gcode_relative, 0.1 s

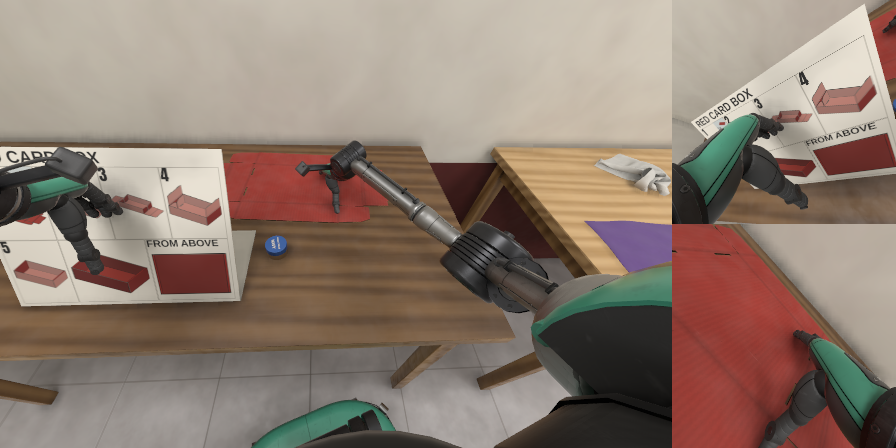R 667 -227 795, 0 -2 -100, 99 -10 0, 96, tips 16 -37 105, 26 139 102, 0 149 105, -17 141 102, -31 125 83. L 478 214 989, 0 0 -100, -100 0 0, 96, tips 15 12 123, 21 -106 124, 4 -106 125, -13 -107 122, -28 -104 102. Base. Head -20 42. Camera 126 -28 1306, 62 -25 -74, -34 -94 4

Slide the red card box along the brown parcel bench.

T1 G91 G1 X-1.4 Y-6.9 Z-0.9
